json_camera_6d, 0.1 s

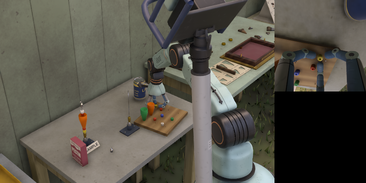R 99 80 1974, 2 85 52, 78 -34 53, 26, tips 0 -21 132, 19 11 133, -18 10 133. Base. Camera 1119, -2 -85 -52
{"arm": {"position": [0.099, 0.080, 1.974], "rotation": [-0.632, -0.396, 0.667, 0.775, -0.344, 0.530], "gripper": 0.026, "thumb": [0.000, -0.021, 0.132], "index": [0.019, 0.011, 0.133], "middle": [-0.018, 0.010, 0.133]}, "base": [0.000, 0.000, 0.000]}

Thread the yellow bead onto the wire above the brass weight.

{"arm": {"position": [0.099, 0.084, 1.975], "rotation": [-0.632, -0.396, 0.666, 0.775, -0.344, 0.530], "gripper": 0.026, "thumb": [0.000, -0.021, 0.132], "index": [0.019, 0.010, 0.133], "middle": [-0.019, 0.010, 0.133]}, "base": [0.000, 0.000, 0.000]}
